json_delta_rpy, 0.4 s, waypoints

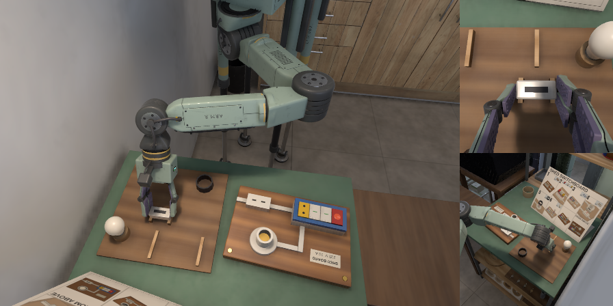R 771 62 830, 44 17 -88, 36 -93 -1, 55. Base. Camera 947 376 1476, -52 -30 -80, -49 87 -1

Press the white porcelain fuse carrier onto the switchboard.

{"arm": {"position": {"x": -11.7, "y": 13.2, "z": 50.4}, "rotation": {"roll": -0.5, "pitch": -0.2, "yaw": -0.5}, "grip": 0.38}, "base": {"forward": -0.2, "left": 0.1, "turn_left": 0.0}}
